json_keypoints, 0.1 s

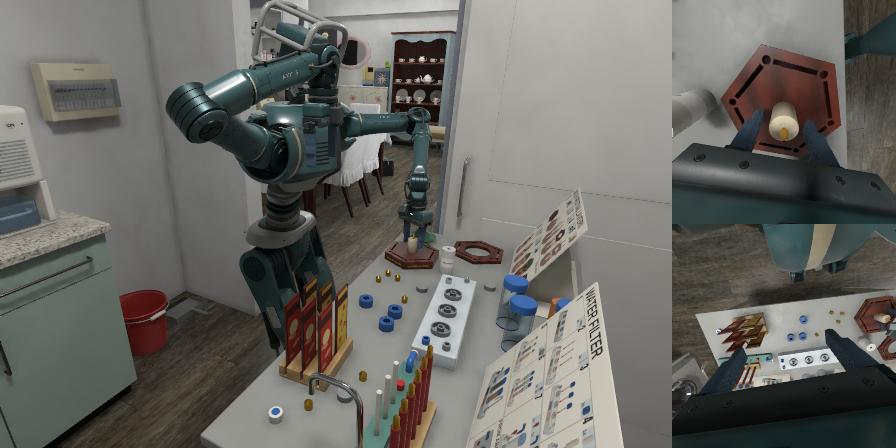R 221 -260 1243, 0 0 -100, 0 100 0, 109. L 378 155 884, 0 0 -100, -83 55 0, 55. Base. Camera 592 -1092 1436, -35 86 -37, 93 38 1
{"right": {"points": [221.4, -259.4, 1363.2, 220.9, -324.3, 1243.4, 220.9, -195.0, 1243.1]}, "left": {"points": [378.3, 155.4, 1003.5, 346.6, 176.1, 883.6, 409.4, 134.4, 883.5]}, "base": [0.0, 0.0, 0.000]}

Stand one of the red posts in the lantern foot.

{"right": {"points": [235.8, -273.0, 1363.2, 240.0, -318.8, 1243.2, 235.0, -227.0, 1243.3]}, "left": {"points": [378.3, 155.5, 1023.4, 346.6, 176.1, 903.4, 409.4, 134.4, 903.4]}, "base": [-0.1, 0.1, 0.000]}
